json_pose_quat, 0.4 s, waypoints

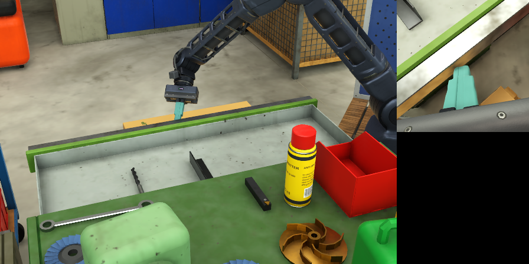R 457 -747 47, 74 20 -65, 26 -96 0, 0. Camera 1775 13 911, -76 -39 -52, -45 89 -2
{"arm": {"position": [0.457, -0.747, 0.047], "rotation": [0.056, -0.899, -0.120, -0.418], "gripper": 0.000}}

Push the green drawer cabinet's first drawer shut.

{"arm": {"position": [0.487, -0.718, 0.047], "rotation": [0.058, -0.898, -0.121, -0.419]}}
